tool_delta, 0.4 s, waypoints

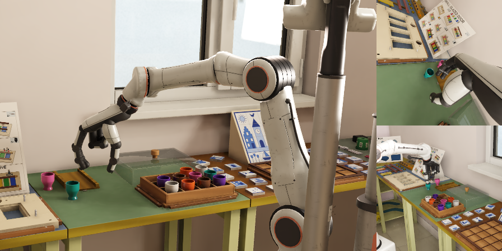R -248 498 1632, -1 100 0, -96 -1 28, 63, tips 21 25 177, 34 109 178, 9 108 178, -14 57 94, -30 55 84. Base. Camera 1382, 1 22 98, 100 -4 0

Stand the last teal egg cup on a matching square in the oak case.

R532558525498500500500t500500500i500499500m500500500r500500500l500500499 B500500500
